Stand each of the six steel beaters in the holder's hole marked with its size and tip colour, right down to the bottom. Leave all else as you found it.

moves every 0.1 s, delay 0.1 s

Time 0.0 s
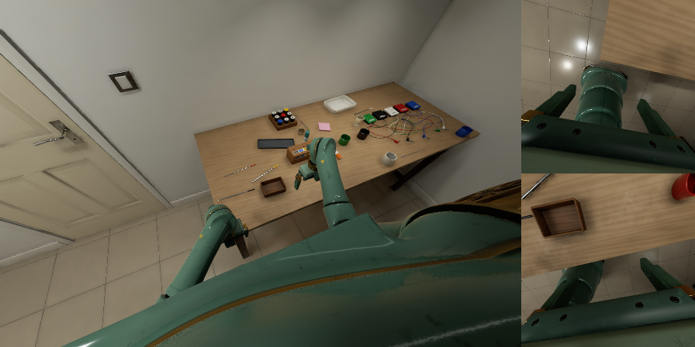C555 R551663350500600500593500538110e555612279 L470675294500600500592500538110e445613226

hold
R500492502501500501500 L497494503502500501500
R500481505503500501500 L491485508504500502500
R500467509506500502500 L484474514507500503500
R499456511509500503500e513499503 L478465519511500504500
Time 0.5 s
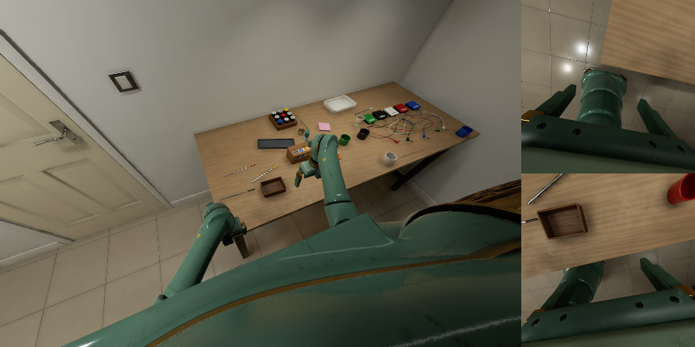C555 R551658351499600503593500538110e556612279 L468671296498600504593500538110e445613225

R499448514510500504500e517497506 L474459523514500505500
R499445514510500504500e517495511 L472457524514500506500
R499444515511500505500e516493514 L472455526515500506500
R499444516511500505500e516492517 L471455526515500507500
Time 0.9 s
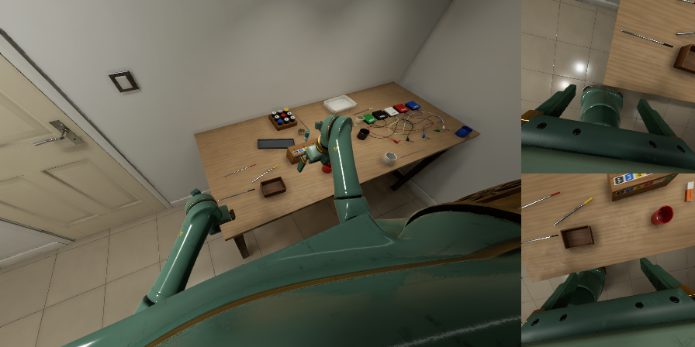C555 R550637357494598517593500537110e561610281 L457654306491597523593499538110e440613225

R499443516511500505500e517490520 L471454526515500507500
R499443515511500505500 L472454525515500506500
R499444514510500504500 L472454525515500506500
R499443515511500504500 L472453525515500506500e478494513
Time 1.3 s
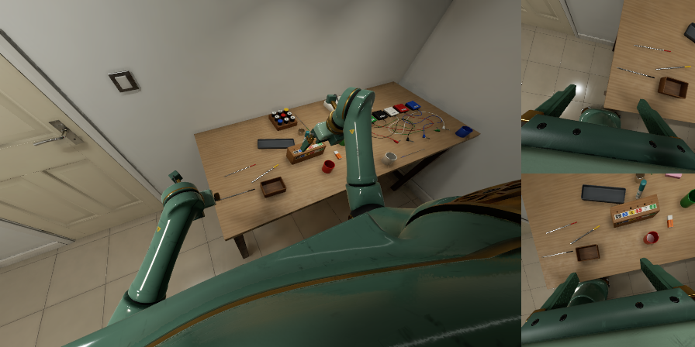C555 R550613364487594533593500537110e568607289 L446635316483588543593499538110e434612227

R499448514510499504500 L473454525515500506500
R499454512508499504500 L472454525515500506500
R500464509506500503500 L472454524515500506500
R500475506 L472453524515500506500e476488514
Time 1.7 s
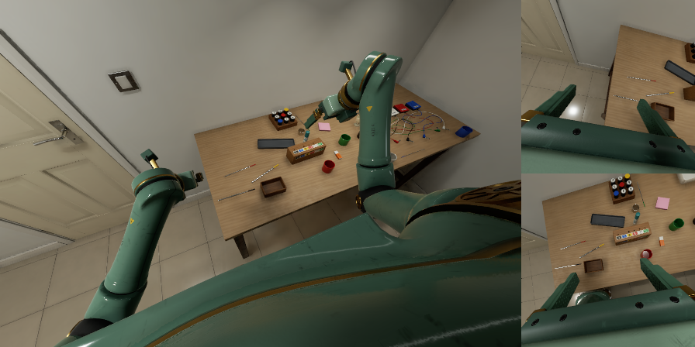C555 R550593369482588544593500538110e573600299 L434615326476576561593499538110e425610233

R500486503502500501500 L472453524515500507500e474486514
L473452524515500507500e474485514
L475456522514500505500
L479463518511500504500
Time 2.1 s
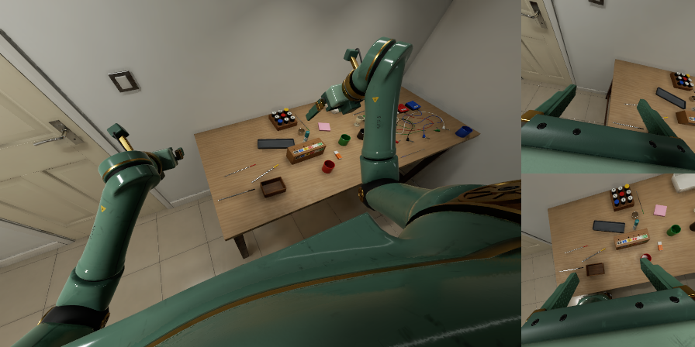C555 R550588371481586547593500537110e575597303 L423596336469559575593500538110e415604239

L484472513507500503500
L490482508504501502500
L495490504
L498496501501500500500
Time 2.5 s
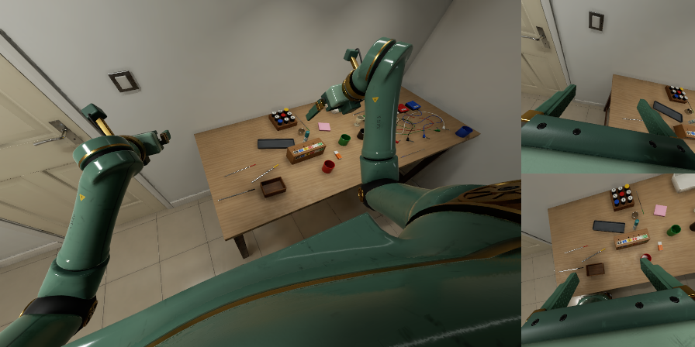C555 R550588370481586547593500537110e574597303 L417586341468551580593500537110e410600243

hold
hold
hold
B501497500
B502492500
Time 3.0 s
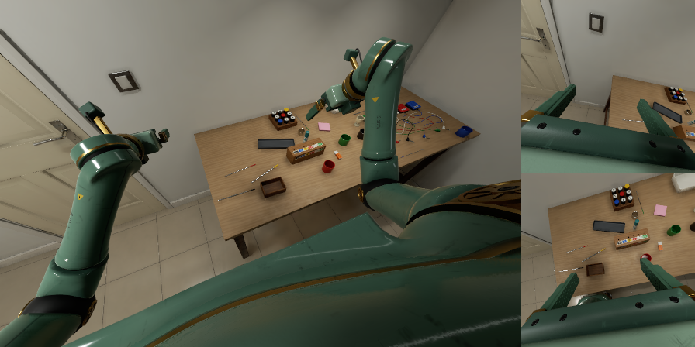C555 R550588370481586547593500537110e574597303 L416585341468550580593500537110e409600243

B503487500
B503481500
B505476500
B506471501
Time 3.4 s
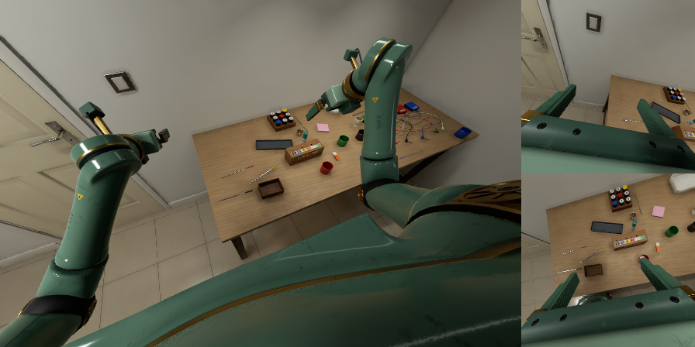C555 R550588371481586547593500537110e575597303 L416585341468550580593500537110e410600243

B507466501
B508461501
B509457500
B509453500
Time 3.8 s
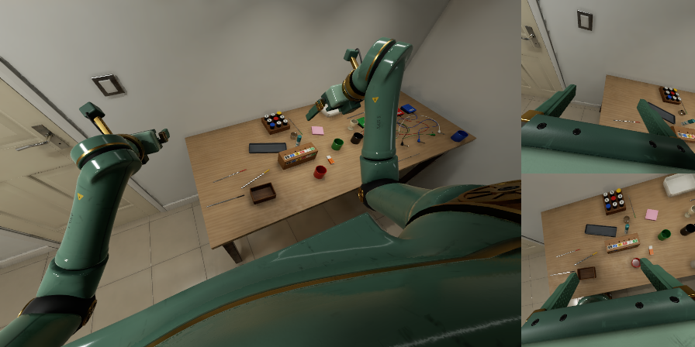C555 R550588371481586547593500537110e575597303 L416585342468550580593500537110e410600243

B510449501
B511446501
B512444501
B512441501
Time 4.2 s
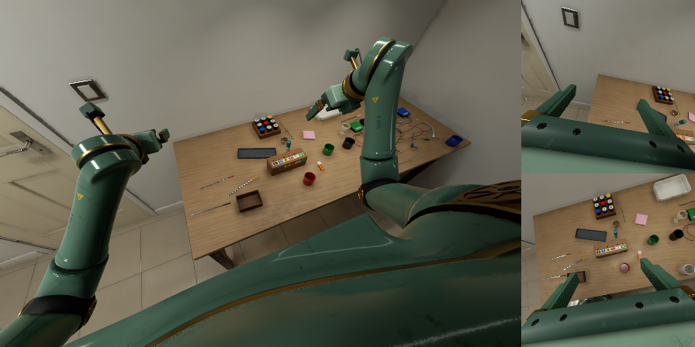C555 R550588371481586547593500537110e577597305 L416585342468550580593500537110e412600245

B512439501
B513438500
B513438500
B513436501
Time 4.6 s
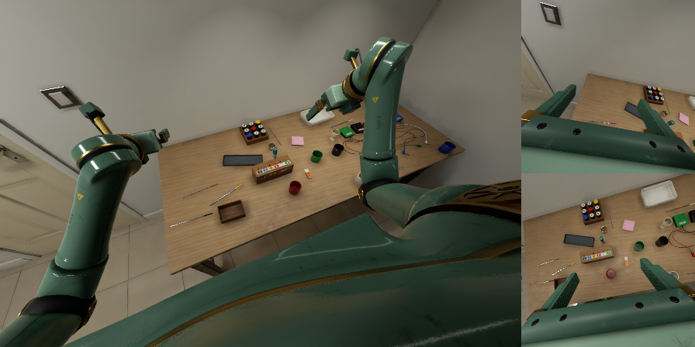C555 R550588370481586547593500537110e574597303 L416585341468550580593500537110e409600243

B513437501
B513438501
B512439501
B512440501
